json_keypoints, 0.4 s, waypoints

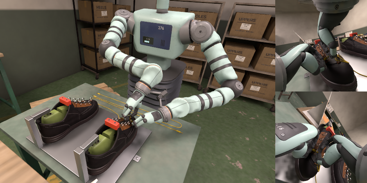R 525 117 91, 17 -12 -98, 97 -16 18, 6, tips 15 26 90, 15 53 92, 6 37 62. L 532 140 75, 35 -69 -64, -87 1 -49, 0, tips 15 -31 90, 16 -43 91, 6 -37 56. Base. Camera 927 361 491, -76 -41 -50, -50 86 6
{"right": {"points": [504.9, 131.8, 208.7, 512.1, 119.1, 88.9, 537.4, 115.1, 93.7], "thumb": [14.5, 26.1, 90.4], "index": [14.8, 52.8, 91.5], "middle": [5.6, 36.8, 61.7]}, "left": {"points": [490.1, 222.1, 151.8, 523.4, 139.8, 70.5, 540.8, 139.6, 80.3], "thumb": [14.9, -30.9, 89.8], "index": [16.0, -42.8, 91.2], "middle": [5.8, -36.7, 55.7]}, "base": [0.0, 0.0, 0.000]}

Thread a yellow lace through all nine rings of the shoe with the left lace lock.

{"right": {"points": [506.6, 119.0, 221.6, 511.2, 129.3, 101.4, 536.9, 127.1, 105.1], "thumb": [14.4, 25.6, 90.8], "index": [14.8, 52.0, 91.5], "middle": [5.5, 36.6, 61.2]}, "left": {"points": [483.8, 224.7, 165.4, 523.4, 159.6, 72.2, 540.9, 159.2, 82.0], "thumb": [15.0, -33.0, 88.4], "index": [16.0, -40.3, 89.8], "middle": [5.8, -36.7, 55.6]}, "base": [-0.1, 0.1, 0.000]}
